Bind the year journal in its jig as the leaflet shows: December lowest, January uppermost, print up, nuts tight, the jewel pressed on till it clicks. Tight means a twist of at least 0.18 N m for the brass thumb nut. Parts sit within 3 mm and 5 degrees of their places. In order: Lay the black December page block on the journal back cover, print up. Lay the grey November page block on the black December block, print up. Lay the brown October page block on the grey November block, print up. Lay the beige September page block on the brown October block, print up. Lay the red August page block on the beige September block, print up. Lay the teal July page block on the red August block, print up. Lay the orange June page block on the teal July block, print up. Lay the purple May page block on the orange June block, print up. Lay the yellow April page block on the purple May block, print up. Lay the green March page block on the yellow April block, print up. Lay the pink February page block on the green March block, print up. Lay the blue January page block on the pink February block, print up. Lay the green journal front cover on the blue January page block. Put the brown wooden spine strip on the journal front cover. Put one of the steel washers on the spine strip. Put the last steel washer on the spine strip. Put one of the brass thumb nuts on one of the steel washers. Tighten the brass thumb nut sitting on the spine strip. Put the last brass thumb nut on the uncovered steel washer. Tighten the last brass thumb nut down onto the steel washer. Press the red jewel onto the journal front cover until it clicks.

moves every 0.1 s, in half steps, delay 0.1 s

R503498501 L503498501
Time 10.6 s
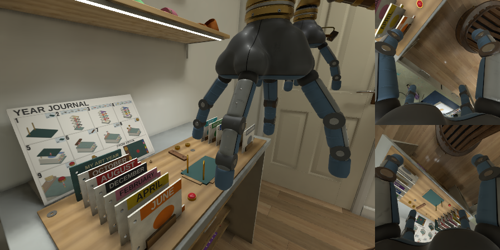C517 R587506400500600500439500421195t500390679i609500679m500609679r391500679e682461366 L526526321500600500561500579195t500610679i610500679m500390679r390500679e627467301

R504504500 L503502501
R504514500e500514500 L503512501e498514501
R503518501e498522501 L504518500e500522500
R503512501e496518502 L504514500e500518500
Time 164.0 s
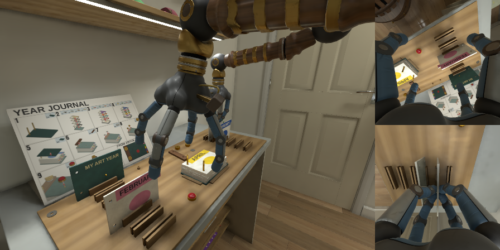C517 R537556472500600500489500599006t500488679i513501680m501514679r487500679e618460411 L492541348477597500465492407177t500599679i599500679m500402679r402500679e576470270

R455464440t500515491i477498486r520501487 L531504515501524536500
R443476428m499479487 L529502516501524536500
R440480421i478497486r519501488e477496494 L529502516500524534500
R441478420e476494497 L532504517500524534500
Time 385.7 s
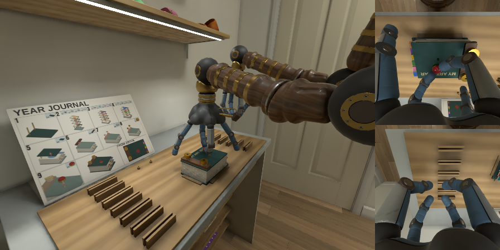C517 R560549470500600500401500488037t500471679i529500679m501528679r472500678e633508402 L516567402501600500512499401017t500518663i620500676m501481663r385500677e563508310

hold
L510500488m497510493
L516504480
L517506482
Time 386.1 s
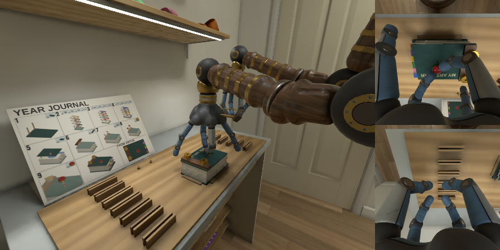C517 R560549470500600499401500488037t500471679i529500679m501528679r472500678e633508402 L517567400501600500512500401017t500518663i620500676m501481663r385500677e564508309

L511508487
L505508493
L501506497
L499506498
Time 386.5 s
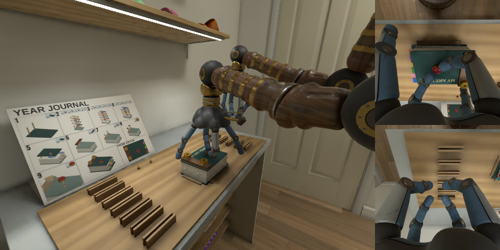C517 R560549470500600500401500488037t500471679i529500679m501528679r472500678e633508402 L519569399500600500512500401017t500518663i620500676m500481663r385500677e565509305

L501504497
L501502497
hold
hold
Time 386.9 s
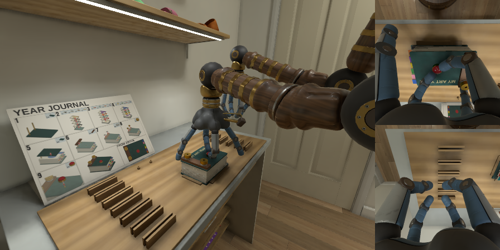C517 R560549470500600499401500488037t500471679i529500679m501528679r472500678e633508402 L519570399501600500511500401017t500518663i620500676m500481663r385500677e565509305

hold
L501504497
L501510497
L501514497
L501518497
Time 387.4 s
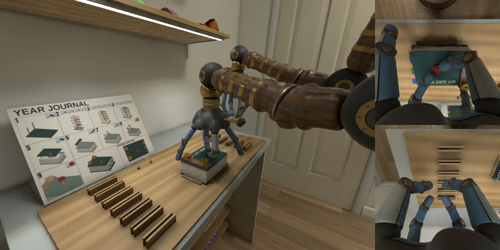C517 R560549470500600500401500488037t500471679i529500679m501528679r472500678e633508402 L519570399500600500512500401017t500518662i620500676m501481662r385500677e564509305

L501522497m497509495
L501522497t500493497m499510495
L500522496
hold
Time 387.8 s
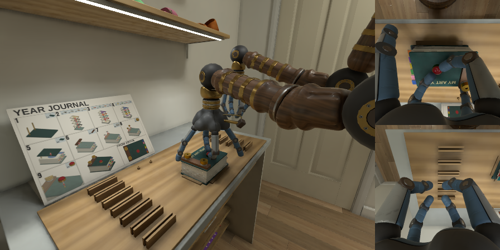C517 R560549470500600500401500488037t500471679i529500679m501528679r472500678e633507402 L519571399500600500512500401018t500519661i620500676m500481661r385500677e564509305

hold
L501512497
L501504497
L501498497
L501494497
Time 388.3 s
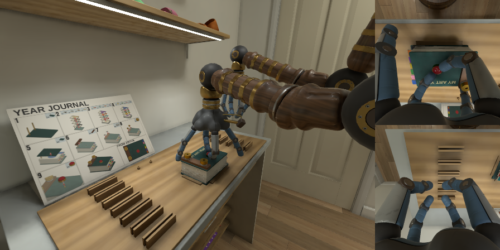C517 R560549470500600499401500488037t500471679i529500679m501528679r472500678e633508402 L519571399501600500512500401018t500519662i620500676m501481662r385500677e564509305

L501492497
L501490497
Lt500492494m500511492
hold
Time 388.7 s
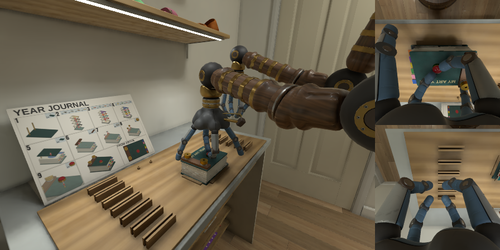C517 R560549470500600499401500488037t500471679i529500679m501528679r472500678e633508402 L519570399501600500512500401017t500518663i620500676m500481663r385500677e564509305

L501494497
hold
Lt500494496m500509494
Lt500498499m500503498
L501494497t500501500m500499500
Lt500502500m500498500
Lt500504500i503500498m500496501r496500498
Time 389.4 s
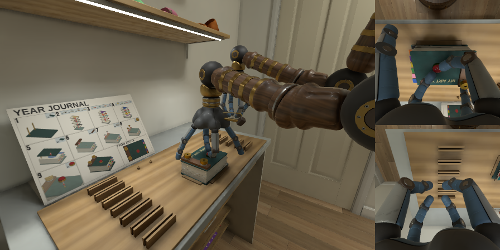C517 R560549470500600500401500488037t500471679i529500679m501528679r472500678e633508402 L519569399501600500512500401016t500518663i620500676m500482663r385500677e564509305

Lt500508500i514500491m500492500r484500491
Lt500509499i519500487m500491499r480500488
Li516500489r483500490
Li512500491r487500491
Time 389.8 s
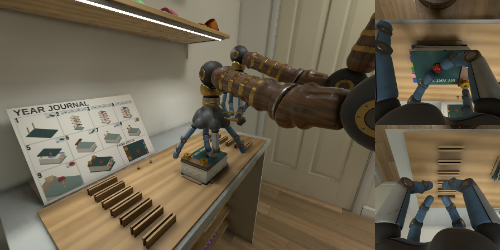C517 R560549470500600499401500488037t500471679i529500679m501528679r472500678e633508402 L519569399501600500512500401032t500526663i632500668m500475663r371500670e564509305

Li508500494r489500492
Li505500496
L501498497r495500496
L501496497i501500499
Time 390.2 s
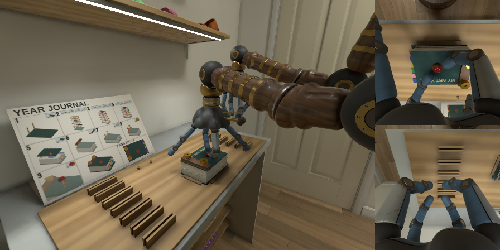C517 R560549470500600500401500488037t500471679i529500679m501528679r472500678e633508402 L519569399501600500512500401038t500529663i645500658m500471663r356500659e564509305

L501490497
L501482497
L499464498
L499450498i502500498
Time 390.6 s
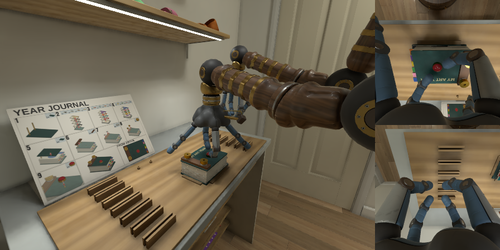C517 R560549470500600499401500488037t500471679i529500679m501528679r472500678e633508402 L519567399501600500511500401038t500529663i644500659m500471663r354500658e564509305

L501464497
L501486497
hold
hold
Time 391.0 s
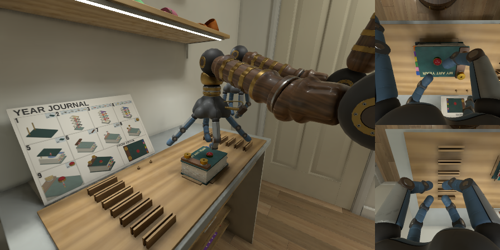C517 R560549470500600499401500488037t500471679i529500679m501528679r472500678e633508402 L519560399501600500511500401038t500529663i644500659m500471663r354500658e564508306

hold
hold
L497480495t500505501m500494502
L490462490t500509507m500488510
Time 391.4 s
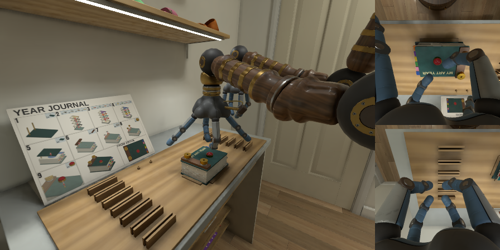C517 R560549470500600499401500488037t500471679i529500679m501528679r472500678e633508402 L519560399501600500511500401039t500529663i644500659m500471663r354500658e564508306

L471458472t500514515m500489512
L449464455m500492510
L433476443m500495506
L428488437t500502501
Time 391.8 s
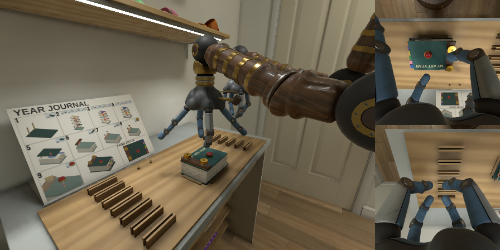C517 R560549470500600499401500488037t500471679i529500679m501528679r472500678e633508402 L511551392501600500511500401066t500544677i644500659m500458675r354500658e563508306

L428494437t500501499
L426496438
L426494438
L428494437
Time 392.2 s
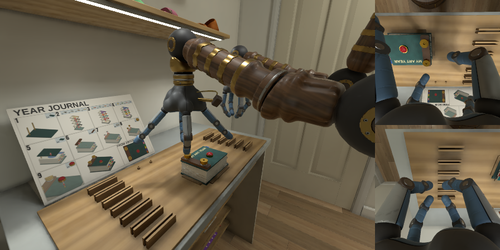C517 R560549470500600500401500488037t500471679i529500679m501528679r472500678e633508402 L495550379501600500511500401069t500545677i644500660m500455678r354500658e560509303

L431494439
L437494445
L452496457
L469498471
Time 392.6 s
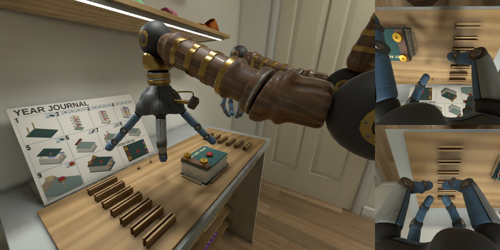C517 R560549470500600500401500488037t500471679i529500679m501528679r472500678e633508402 L480549366501600500511500401069t500545677i644500660m500455678r354500658e556509302

L485498485
L497498495
hold
hold
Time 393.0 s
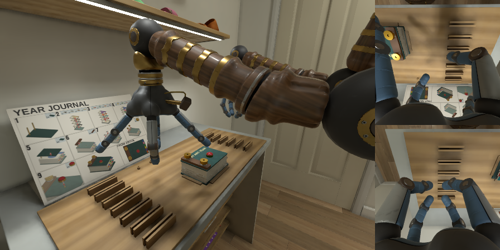C517 R560549470500600500401500488037t500471679i529500679m501528679r472500678e633508402 L477549364501600500511500401069t500545677i644500659m500455678r354500658e555508302

hold
hold
hold
hold
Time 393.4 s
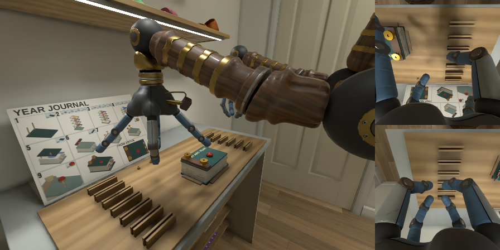C517 R560549470500600500401500488037t500471679i529500679m501528679r472500678e633508402 L477549364501600500511500401069t500545677i644500659m500455678r354500658e555508302

hold
hold
hold
hold
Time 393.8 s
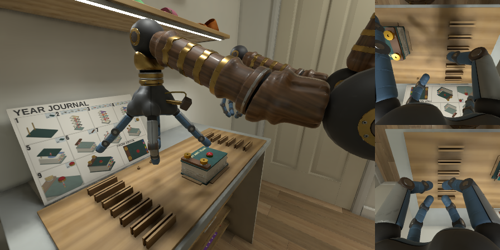C517 R560549470500600500401500488037t500471679i529500679m501528679r472500678e633508402 L477549364501600500511500401069t500545677i644500660m500455678r354500658e555508302

done
